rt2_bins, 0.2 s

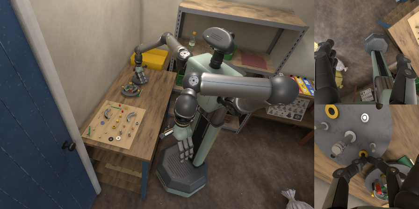R 164 -748 72, 0 0 -100, -11 99 0, 0, tips 0 -7 145, 23 102 129, 0 9 147, -23 103 129. L 493 265 497, 0 0 -100, 0 -100 0, 126, tips 0 76 145, 23 -74 147, 0 -74 147, -23 -74 147. Base. Camera 821 558 1135, -41 -59 -70, -86 51 8

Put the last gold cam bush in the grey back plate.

0 127 128 123 128 128 128 255 128 129 127 128 128 128 128 126 127 128 127 129 128 128 128 128 128 128 0 128 128 128 128 128 128 128 128 128 128 128 128 128 128 128
